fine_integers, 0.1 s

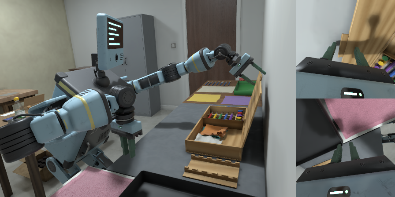R 438 -252 135, 0 0 -100, -97 25 0, 24. L 845 295 301, 77 0 -64, -64 2 -77, 56. Base. Camera 821 -790 495, -45 86 -25, 89 45 -9
43766,-25221,13503,19199,-24813,-20,2373,84525,29546,30100,-16830,17104,-7842,5638,0,0,0

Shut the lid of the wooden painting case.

43757,-25200,13513,19199,-24813,-22,2373,84616,29586,29800,-16831,17102,-7838,5638,1,16,0
